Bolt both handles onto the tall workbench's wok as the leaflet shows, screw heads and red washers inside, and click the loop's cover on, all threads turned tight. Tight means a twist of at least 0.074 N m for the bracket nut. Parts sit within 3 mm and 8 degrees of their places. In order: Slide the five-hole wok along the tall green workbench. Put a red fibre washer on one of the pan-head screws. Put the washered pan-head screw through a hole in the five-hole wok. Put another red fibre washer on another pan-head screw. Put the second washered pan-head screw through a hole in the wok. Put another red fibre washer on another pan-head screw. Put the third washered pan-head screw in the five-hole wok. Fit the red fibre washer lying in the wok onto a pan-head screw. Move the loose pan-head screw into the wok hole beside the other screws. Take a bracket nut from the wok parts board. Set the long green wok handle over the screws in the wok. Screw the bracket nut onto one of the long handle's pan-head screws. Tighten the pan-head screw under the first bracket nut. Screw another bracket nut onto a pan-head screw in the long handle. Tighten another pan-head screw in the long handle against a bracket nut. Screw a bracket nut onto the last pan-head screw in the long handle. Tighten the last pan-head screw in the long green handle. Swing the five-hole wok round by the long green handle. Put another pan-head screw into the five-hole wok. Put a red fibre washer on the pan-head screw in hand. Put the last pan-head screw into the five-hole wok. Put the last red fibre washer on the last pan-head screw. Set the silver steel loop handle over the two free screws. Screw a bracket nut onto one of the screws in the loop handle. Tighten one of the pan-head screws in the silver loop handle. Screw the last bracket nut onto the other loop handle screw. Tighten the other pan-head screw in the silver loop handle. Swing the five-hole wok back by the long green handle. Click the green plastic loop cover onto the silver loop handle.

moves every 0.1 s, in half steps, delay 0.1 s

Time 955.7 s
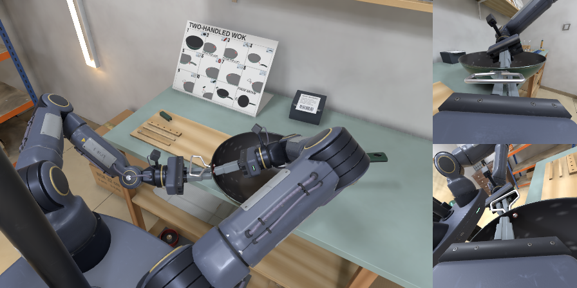C542 R495664402406535495510539591000e548593344 L493667402600498504504509400007e373633434

hold
hold
R500498498 L500498498
hold
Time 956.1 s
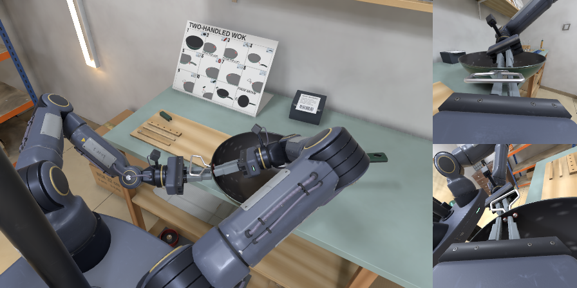C542 R495664402406535495510539591013e548593344 L493666402600498504504509400010e373633434

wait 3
R502498498 L498500498
R506496499502500500500 L494502499
R512494498508498501500 L491504497496502501500
R516490497514494501500 L493504497494504503500
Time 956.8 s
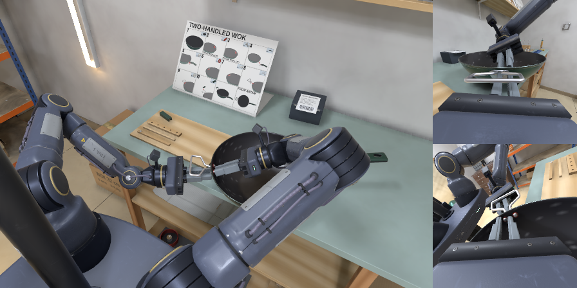C542 R496664402407535495510539591013e548593344 L492667403600498504504509400010e372633434

R518488499527490501500 L493504497491504506500
R517488503539486501500 L489504498489504506500
R511494504543486500500 L479504498491504504500
R503496506543486500500 L467502498
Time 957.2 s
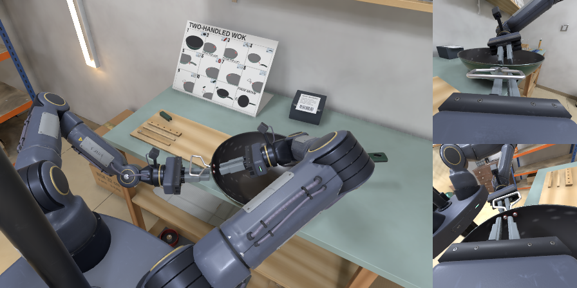C542 R499662402406535496504522597013e550594342 L491668402600501501501503400010e370632433

R499500506543488500500 L457500498498500502500
R497500507541488501500 L449500499
R497502507541488501500e506512499 L445500500500500500500e442488474
R497502509541488501500e511518494 L445496498500500500506e442486470
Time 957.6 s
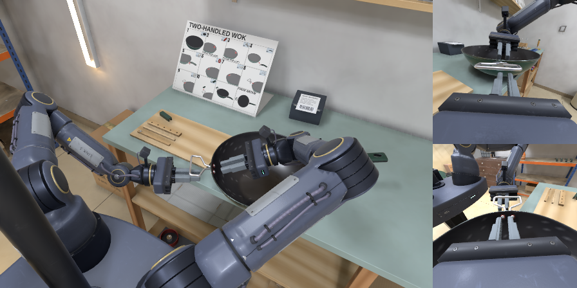C542 R500662404406535498495492600013e552596341 L483668402600503500500500400010e362629430

R497502509541488501500e513522492 L451484499
R497500507541490501500 L463468498
R497500507540490499500 L479446498
R497500507540488499500 L491428497
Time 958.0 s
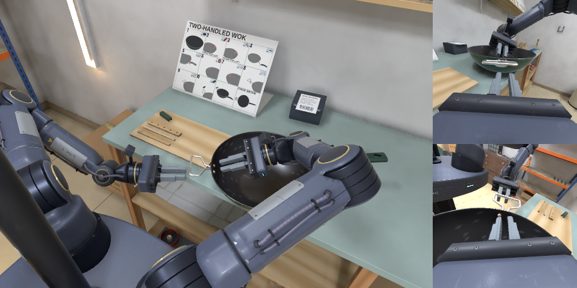C542 R499662406406535500487464592013e554600339 L473666402600503500500500400016e351623424

R497502509540488499500 L498420498
R497502509538490499500 L500418500
R497500505530492499500 L498424500504500501500
R498500502522494498500 L493434507509500504500e493412459
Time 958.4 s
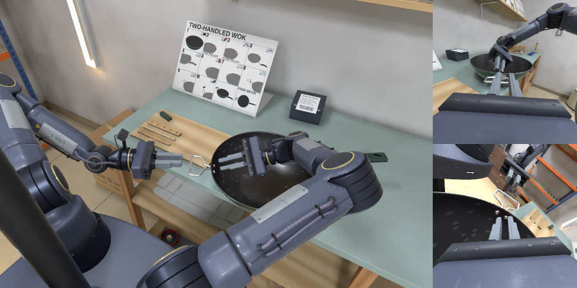C542 R499663408406535503480440577013e555603339 L472650402600503500500500400016e350606420

L484462523521500515500e490410447
L475490541533498525500e495406438
R500498498500500500500 L471510552541500533500e507408436
L466518557546502539500e517412436
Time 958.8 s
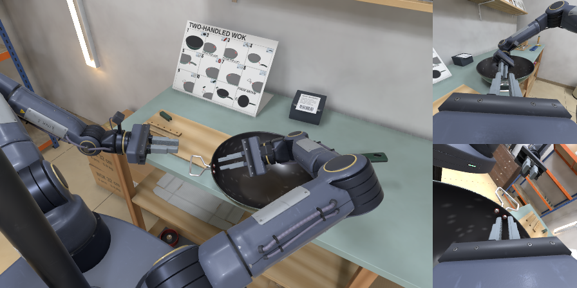C542 R498663409406535504477433570013e556603338 L469642407599513502500514401016e349586410

L464522559546504541500
L462522560546508541500
L462522562544510543500
L462522560542512543500
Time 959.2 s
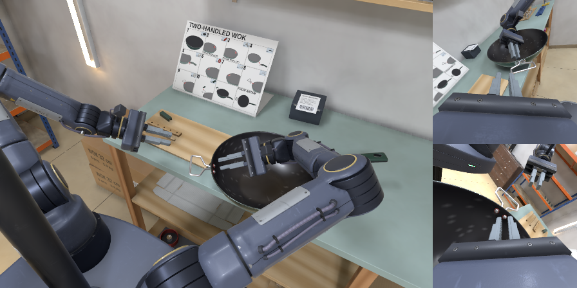C542 R499663408406535504477433570013e556603338 L461646419592539507489543410016e354569397

L464522557540514544500
L460520560540518544500
L458520560540520544500
L458520560539520546500
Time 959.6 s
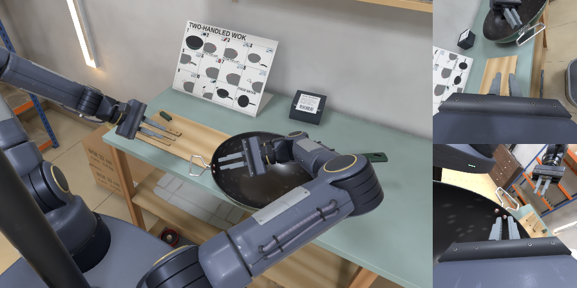C542 R499663409406535504477433570013e556603338 L454651432577562513464559428016e364559391

L458520558535522547500
L458516558533524547500
L456518561531526549500
L458518560529526550500
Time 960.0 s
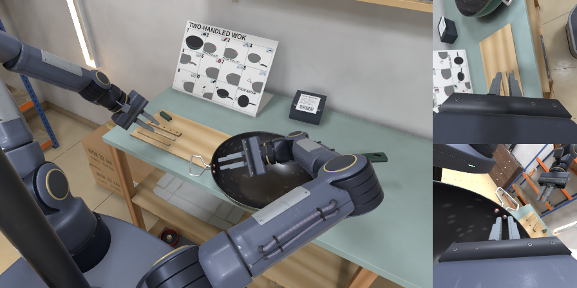C542 R499663409406535504477433570013e556603338 L445655445557580520435558451016e373554390

L458518558525528550500
L456516559525530550500
L454516559521532551500
L454516559519532551500
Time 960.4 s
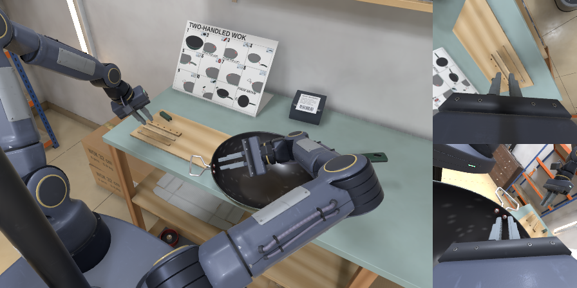C542 R499663409406535504477433570013e556603338 L437658457532591528411538476016e383554393

L459520554515528550500
L464528547512524545500
L475544531507516529500
L486558515503510516500
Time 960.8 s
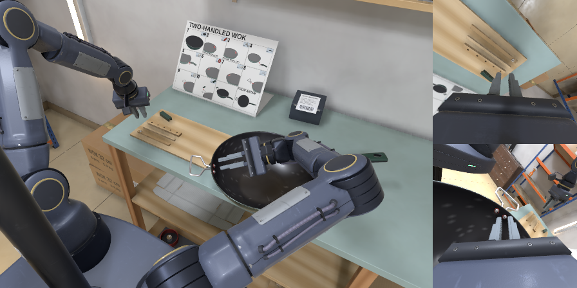C542 R499663409406535504477433570013e556603338 L428663469506594534400507498016e393556399

L494556503501504506500
L498544498
L499522496
hold
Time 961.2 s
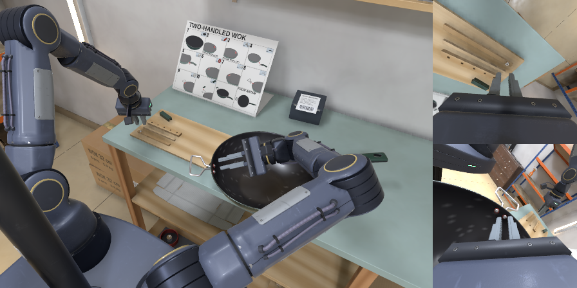C542 R499663409406535504477433570013e556603338 L426673471501594535400500502016e399560405

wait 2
R498500498
hold
L500500498
hold
R500498498
hold
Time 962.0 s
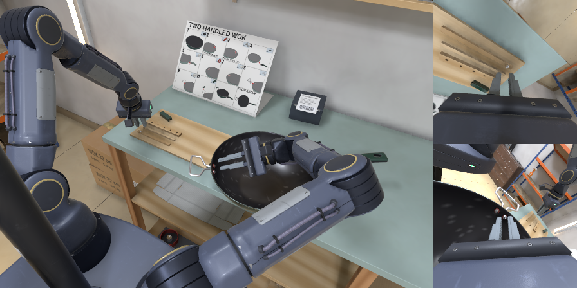C542 R498663408406535503477433570013e556603338 L427675471501594535400500502016e400560405

hold
L512498488
L524498475
L528498473
L520498476
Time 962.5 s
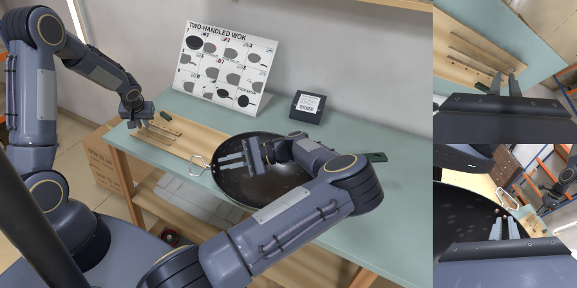C542 R498663408406535504477433570013e556603338 L430674468501593535400500502016e401560405

L512500486
hold
hold
hold
L485498507
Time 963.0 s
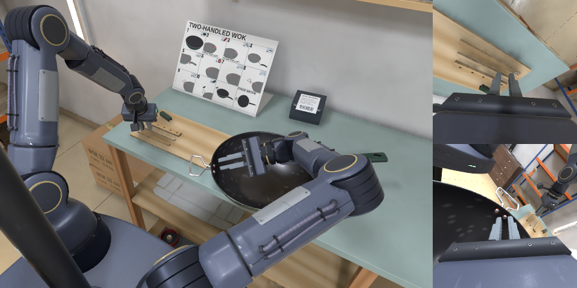C542 R498663408406535504477433570013e556603338 L432675466501593535400500502016e404559403

L472498515
L467498518e474506511
L472498515e477506508
L483498507e487504504
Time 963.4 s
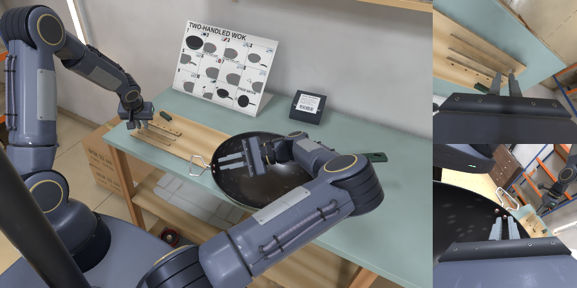C542 R498663408406535504477433570013e556603338 L428675468501594535400500502016e401560404

Le496502503
L500498498
hold
hold
L500506502502500500500
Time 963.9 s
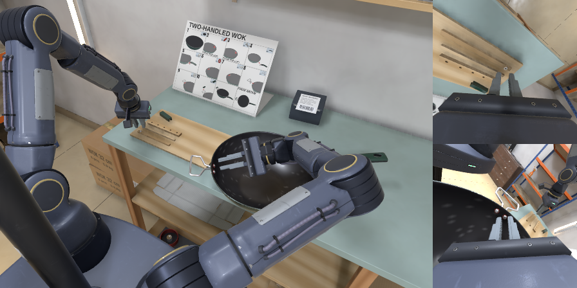C542 R498663408406535504477433570013e556603338 L426674470501594535400500502016e399560405

L498512502
L498514500
L495512497
L499510496
